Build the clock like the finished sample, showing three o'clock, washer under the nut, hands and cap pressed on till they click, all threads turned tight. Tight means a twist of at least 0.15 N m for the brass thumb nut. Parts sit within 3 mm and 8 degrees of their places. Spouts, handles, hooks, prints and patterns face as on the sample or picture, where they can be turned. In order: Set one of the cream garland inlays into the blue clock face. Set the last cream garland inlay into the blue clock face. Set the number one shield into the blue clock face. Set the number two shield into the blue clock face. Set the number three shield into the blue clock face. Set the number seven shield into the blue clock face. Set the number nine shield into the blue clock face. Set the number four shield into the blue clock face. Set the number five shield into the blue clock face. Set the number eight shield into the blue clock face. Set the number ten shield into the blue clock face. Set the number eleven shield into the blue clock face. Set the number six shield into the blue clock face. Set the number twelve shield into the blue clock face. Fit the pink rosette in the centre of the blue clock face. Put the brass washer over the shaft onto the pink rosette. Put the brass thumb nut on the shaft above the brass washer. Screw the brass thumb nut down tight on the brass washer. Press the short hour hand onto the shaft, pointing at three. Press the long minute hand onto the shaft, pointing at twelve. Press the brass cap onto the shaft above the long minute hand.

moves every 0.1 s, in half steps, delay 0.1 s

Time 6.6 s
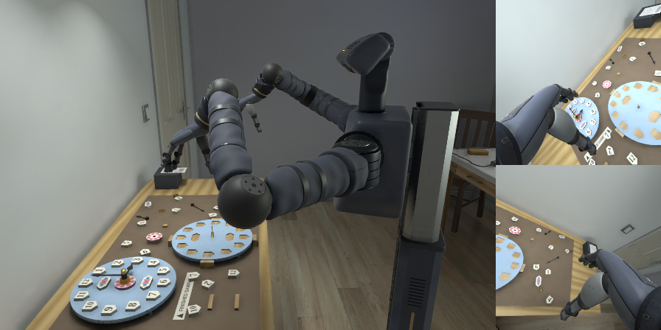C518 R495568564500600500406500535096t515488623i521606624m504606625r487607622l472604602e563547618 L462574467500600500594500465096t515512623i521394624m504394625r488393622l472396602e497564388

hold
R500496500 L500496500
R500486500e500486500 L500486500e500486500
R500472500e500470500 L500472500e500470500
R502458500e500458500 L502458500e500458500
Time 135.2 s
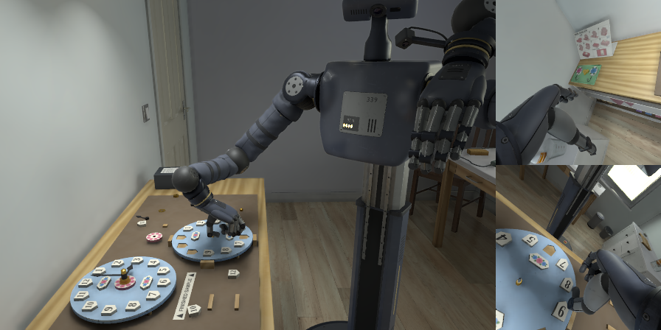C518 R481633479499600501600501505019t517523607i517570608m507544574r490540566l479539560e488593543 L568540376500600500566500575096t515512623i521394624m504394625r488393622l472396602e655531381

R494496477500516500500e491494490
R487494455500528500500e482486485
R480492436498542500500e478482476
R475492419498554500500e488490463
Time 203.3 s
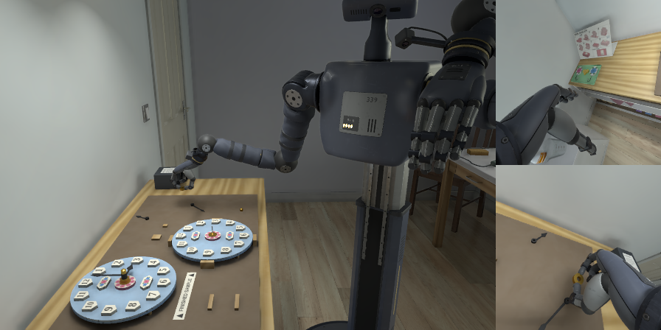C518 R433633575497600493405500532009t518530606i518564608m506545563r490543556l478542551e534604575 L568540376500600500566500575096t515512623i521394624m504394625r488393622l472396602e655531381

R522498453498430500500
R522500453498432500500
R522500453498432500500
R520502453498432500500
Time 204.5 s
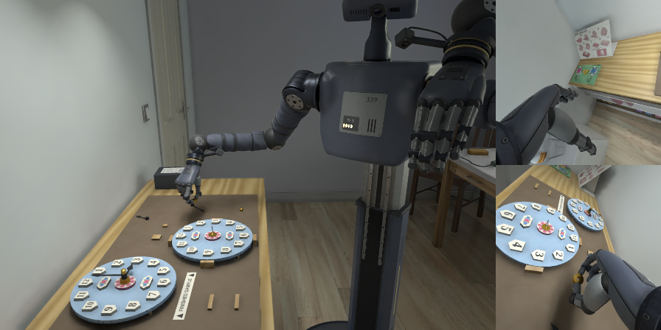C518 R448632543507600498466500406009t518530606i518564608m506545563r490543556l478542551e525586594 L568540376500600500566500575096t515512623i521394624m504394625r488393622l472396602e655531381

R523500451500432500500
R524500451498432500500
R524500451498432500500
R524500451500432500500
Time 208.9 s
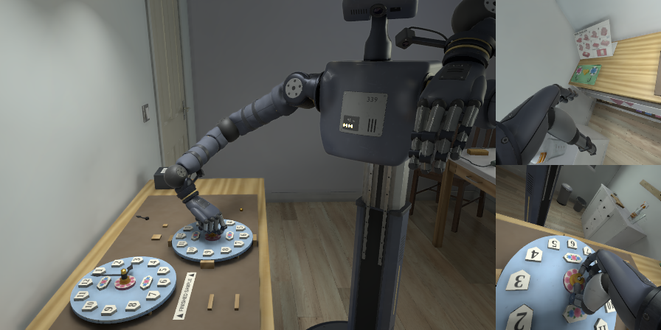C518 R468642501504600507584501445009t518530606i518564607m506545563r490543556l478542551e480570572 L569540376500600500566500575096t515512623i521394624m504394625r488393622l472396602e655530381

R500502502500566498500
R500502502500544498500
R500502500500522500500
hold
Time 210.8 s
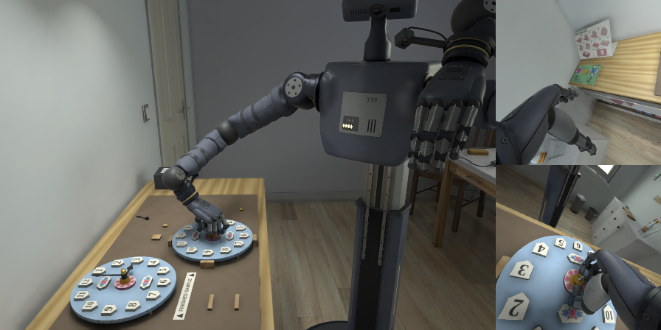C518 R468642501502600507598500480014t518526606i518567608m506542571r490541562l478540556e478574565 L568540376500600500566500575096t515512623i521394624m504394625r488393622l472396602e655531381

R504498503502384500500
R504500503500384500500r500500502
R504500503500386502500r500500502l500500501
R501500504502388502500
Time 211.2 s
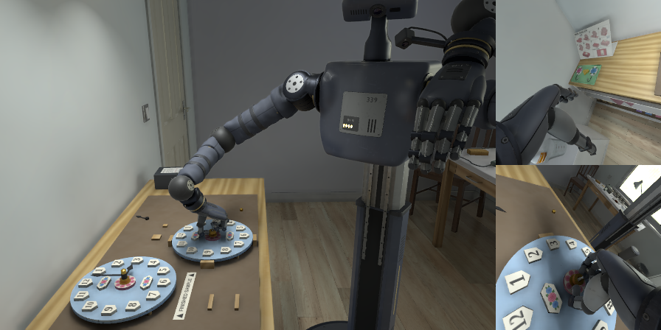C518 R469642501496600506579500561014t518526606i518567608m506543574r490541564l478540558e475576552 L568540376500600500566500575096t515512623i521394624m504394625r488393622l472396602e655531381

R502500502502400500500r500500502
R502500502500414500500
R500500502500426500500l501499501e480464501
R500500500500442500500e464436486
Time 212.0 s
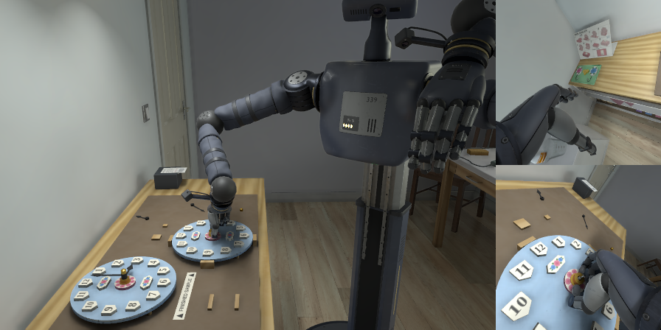C518 R469642501492600498481501598014t518526606i518567608m506543574r490541566l479539560e465558545 L568541376500600500566500575096t515512623i521394624m504394625r488393622l472396602e655531381

R499500504500468500500e481424444
R499500506500466500500t500505500i500495500e486422439
R499500504502462500500e493428432
R497498504502466500500i500495500e500444441
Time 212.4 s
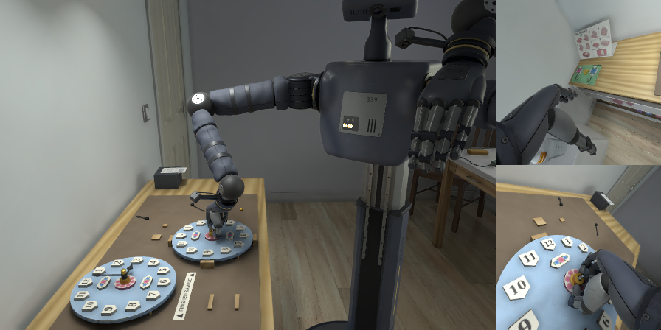C518 R469642502493600495457501590013t518527606i518566608m506543574r490541566l479539560e461542533 L568540376500600500566500575096t515512623i521394624m504394625r488393622l472396602e655531381

R497498504502482498500t500498500i500499499
Rt500501499i501497498m500500499r500500498l500500499
R500500502500500500500t500504498i501495497m500500497r500500497l500500497
R500500500500506500500t500506498l501500497
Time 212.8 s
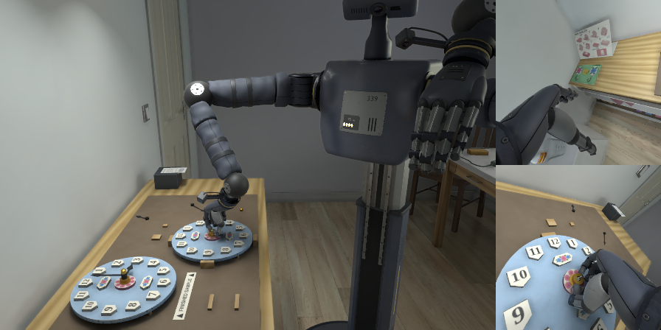C518 R469642502494600496443500582011t518528606i518564608m506543574r490540566l479539560e461534526 L569541376500600500566500575096t515512623i521394624m504394625r488393622l472396602e655530381

R502500500500524500500t500506498i501494498m500500497r500500497e500518514
R502500498500548500500t500506498i501494498m500500497r500500497l501501497e500542535
R500498498500578500500m500500497e502554545
R498500500500602500500m500500497r500500497
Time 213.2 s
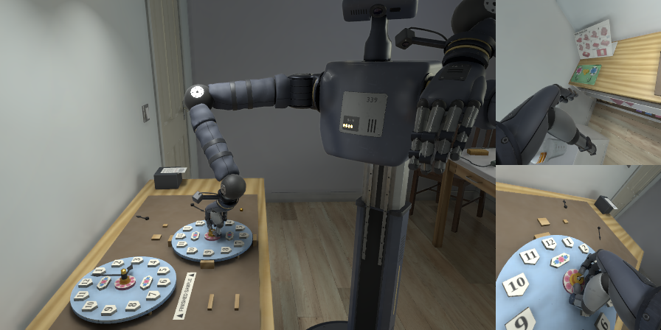C518 R469642502493600497459500591008t517530606i518563608m506543570r491540562l479539556e460539530 L569541376500600500566500575096t515512623i521394624m504394625r488393622l472396602e655531381

R500500498500612500500m500500497r499500497l500500498
R500500498500614500500
R498500498500614500500m500500497r500501497l500500498e502510527
R498500500500614500500
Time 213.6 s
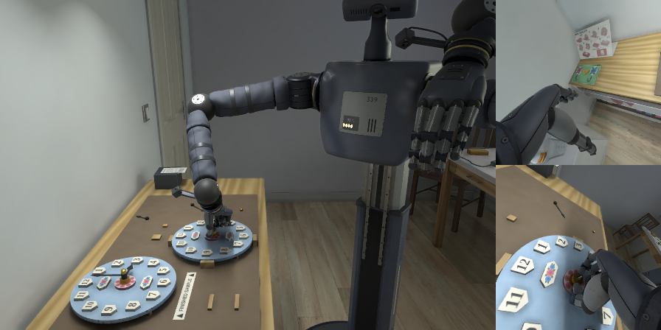C518 R469642501492600502527500596008t517530606i518563608m506544567r490540559l479540554e461545535 L568540376500600500566500575096t515512623i521394624m504394625r488393622l472396602e655530381

R498500500500614500500
R498500502500616500500m500501498r499501499l500501499e506502558
R498500502498616500500
R498502502498614500500
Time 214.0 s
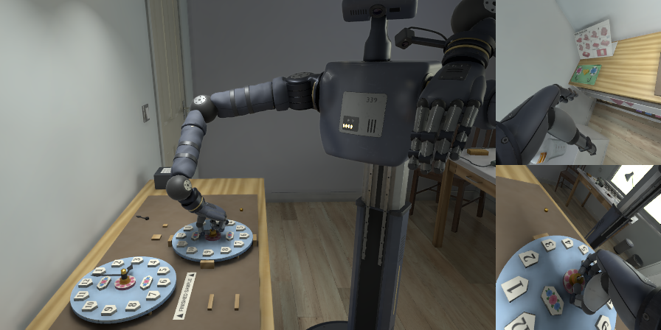C518 R469642501497600508594500533008t517530606i518563608m506544564r490541557l479540552e462547545 L568540376500600500566500575096t515512623i521394624m504394625r488393622l472396602e655531381

R498500502500614500500t502505497r500501499l500501499e518488582
R497500504500614502500
R497500504500614502500
R499500504498602500500
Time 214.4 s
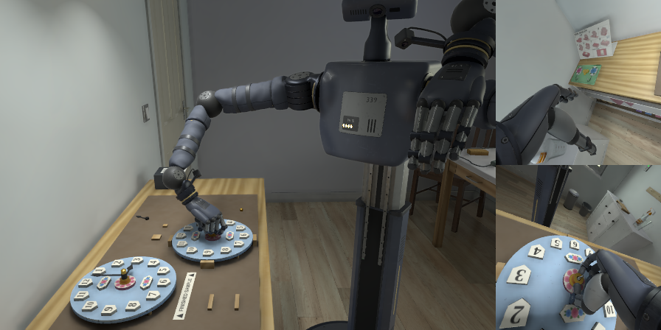C518 R468642501504600508587500451009t517530606i518563608m506545563r490542556l478542551e466545562 L568541376500600500566500575096t515512623i521394624m504394625r488393622l472396602e655531381

R502500502498576500500
R502500502500546502500
R502500500500522502500
hold
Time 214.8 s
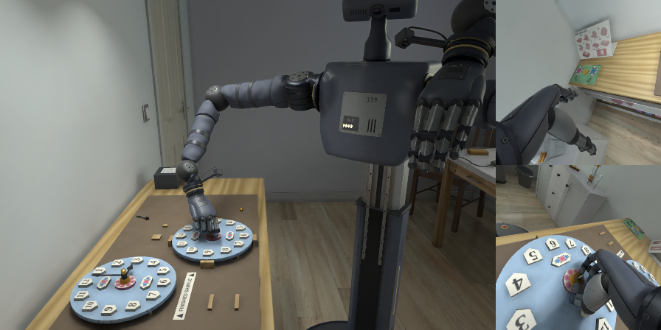C518 R467642501507600504546500411009t518530606i518563608m506545563r490542556l478542551e471542574 L568540376500600500566500575096t515512623i521394624m504394625r488393622l472396602e655531381

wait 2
Rt500503499i501496498
R502498500t500501500i500499500
Rt500499500i500501500
R502498500500496500500t500497500i499503500
R502500498500484500500t500496500i500503500
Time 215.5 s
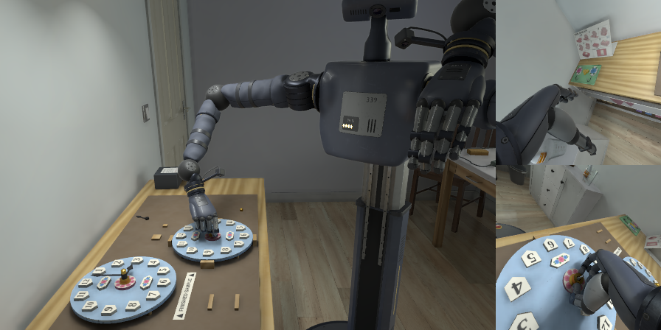C518 R467642501507600504544500410010t518530607i518564609m506545563r490542556l478542551e472541575 L568540376500600500566500575096t515512623i521394624m504394625r488393622l472396602e655531381

R502500498500466500500e486504473
R502502498500436500500t500499500i500501500
R502502498500412500500m500499505r500498503l500499501
R502502498500398500500m500499506r500498506l501498505e472518424
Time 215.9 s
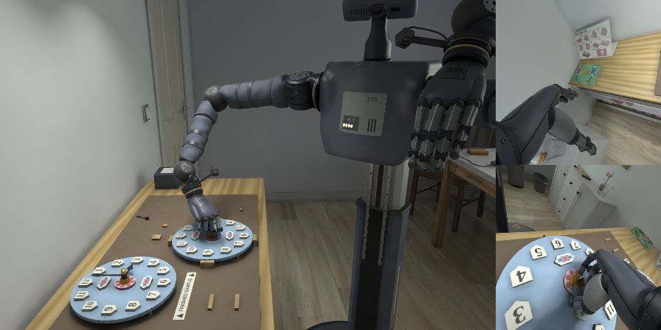C518 R468642501506600505560500420015t518526607i517567608m506545563r490542556l478542551e469543569 L569540376500600500566500575096t515512623i521394624m504394625r488393622l472396602e655530381

R502500498502394500500m500501507r500498506l500498504
R502498498502394500500i500500499m500500506r500500503l501499506
R504500501502394500500m500500505r500500502e483506422
R504500503500392500500r500500502l501500504
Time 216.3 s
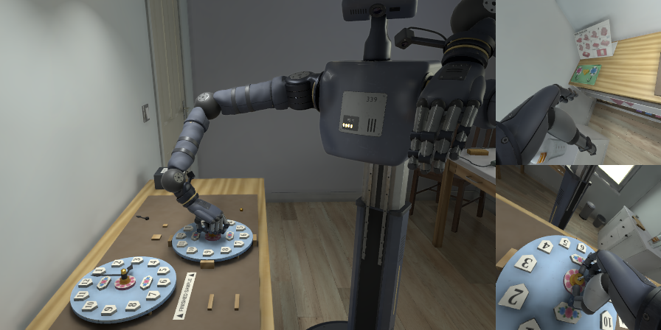C518 R468642501501600508600500492014t518526606i517567608m506544570r490540562l478539555e464547553 L568541376500600500566500575096t515512623i521394624m504394625r488393622l472396602e655530381

R504500503500392500500m500500502r500500502l500500502
R504500503502394502500r500500502e494498442
R502500502502394502500r500500502
R501500504500394500500r500500502e497488461
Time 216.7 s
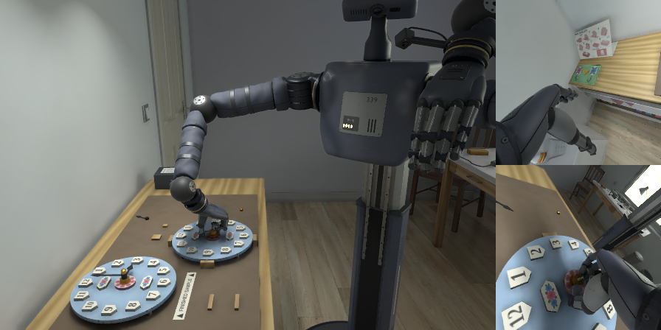C518 R469642502495600506575500566014t518526606i517567607m506544574r490540564l479539559e462547540 L568540376500600500566500575096t515512623i521394624m504394625r488393622l472396602e655531381

R501500504500394500500
R501498504500396502500
R501500504500402500500t500504500i500496500
R500500502500426500500t500505500
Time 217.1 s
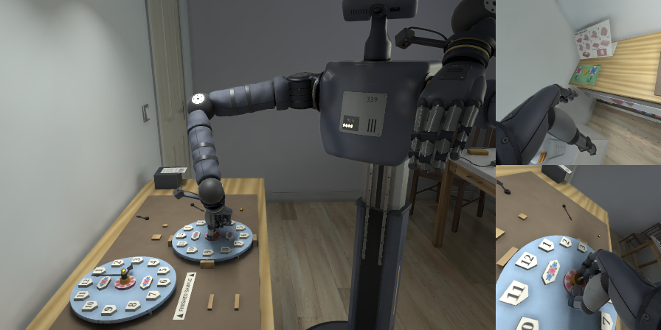C518 R469642502492600500505500600014t518526606i517567607m506544574r490540566l478539559e461544534 L568540376500600500566500575096t515512623i521394624m504394625r488393622l472396602e655530381

R500500502500452500500t500504500i501495500e499490496
R500500502500476502500t499499499i500495500
Rt499500499i500499500
Rt500503498i501497498m500500498r500500498l500500499
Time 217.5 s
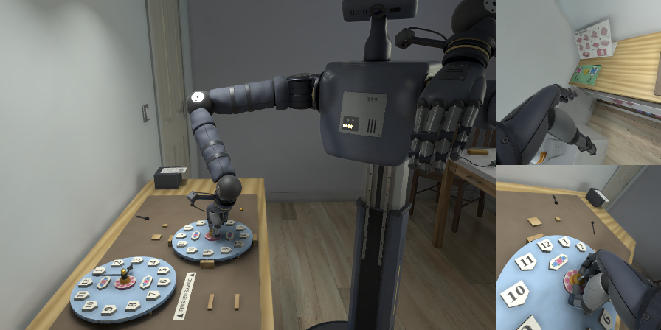C518 R469642502493600497465500594010t518528607i518563608m506544574r490540566l478539559e461542534 L569541376500600500566500575096t515512623i521394624m504394625r487393622l472396602e655531381

R500500500500504500500t500507498i501496497m500500497r500500497l501500497
R500500500500518500500m500500497
R500500500500538500500t500507498i501494498m500500497r500500497
R500500498500568500500m500500497r500500497l501500498
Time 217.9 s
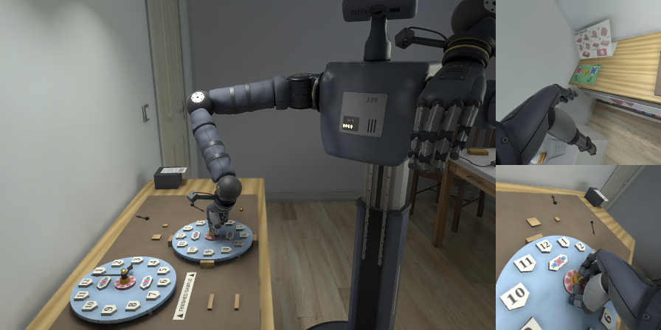C518 R469642502492600497470500595009t518529606i518563607m507544571r490540563l479539557e461543533 L568540376500600500566500575096t515512623i521394624m504394625r488393622l472396602e655531381

R500500498500594500500m500500497l500500498
R500500498500608498500m500500497r500500497l500500498e502512513
R498500498500612498500m500500497l500500498
R498502498500612500500m500500497r500501497l500501498
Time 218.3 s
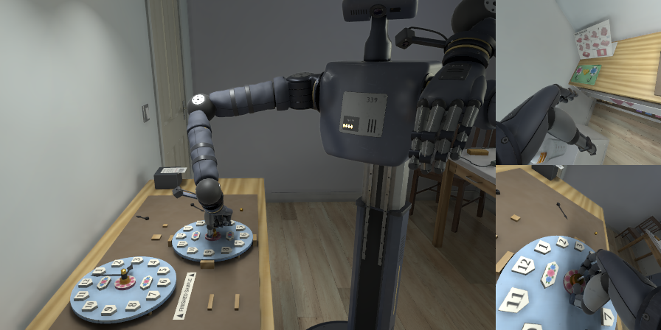C518 R469642502492600502523500597009t517530607i518563608m507544568r490540561l479539555e461545535 L569540376500600500566500575096t515512623i521394624m504394625r487393622l472396602e655531381

R498502498498610500500e504506547
R498500498498610500500m500500497r500501498l500501498
R496500499500612500500
R496500499500612500500e512494571
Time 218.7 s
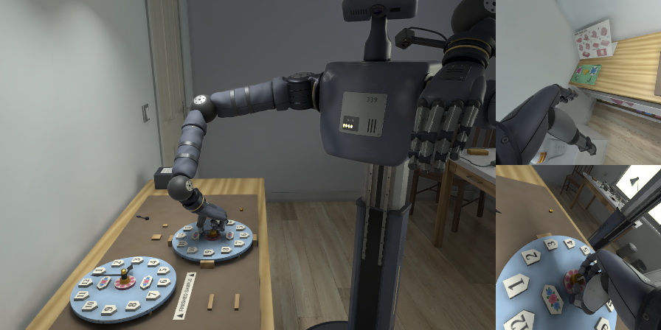C518 R469642501496600507587500549009t517530607i518563608m507544565r490541558l479540553e462547544 L568541376500600500566500575096t515512623i521394624m504394625r488393622l472396602e655531381

R496500499500610502500t502506497m500501499r499501499l500501499
R498502500498608502500
R498500502498604502500
R497500504498580500500r500502499
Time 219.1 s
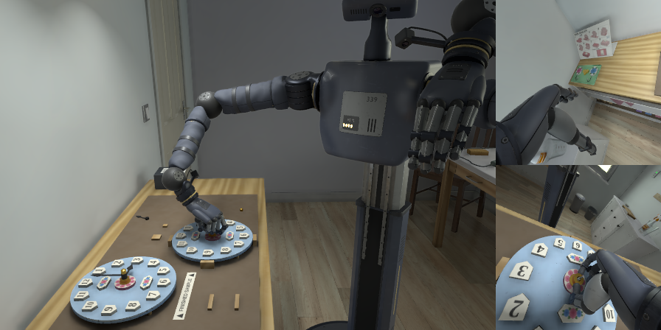C518 R468642501503600508595500468009t518530607i518563608m507544563r490541557l478541551e466546560 L568540376500600500566500575096t515512623i521394624m504394625r488393622l472396602e655530381

R500500502498552500500
R500500500500526502500
hold
hold
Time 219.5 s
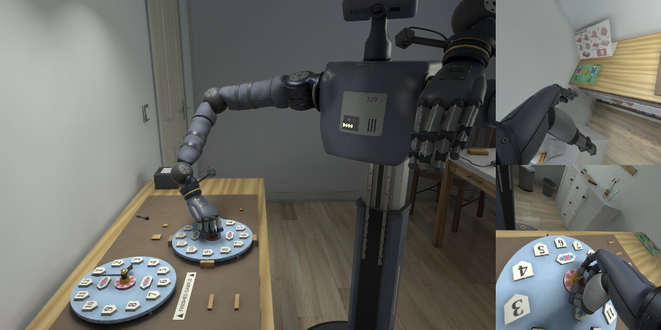C518 R468642501507600505566500425009t519530606i518563608m507545562r490543556l478542551e469544570 L569540376500600500566500575096t515512623i521394624m504394625r488393622l472396602e655530381

Rt500504499i501495498
R502498500t500501499i500498499
Rt500499500i500501500
R502498500500498500500t500498500i500502500
R502500500500482500500t500496500i500503500e491498482
R502500498500462500500i500503500
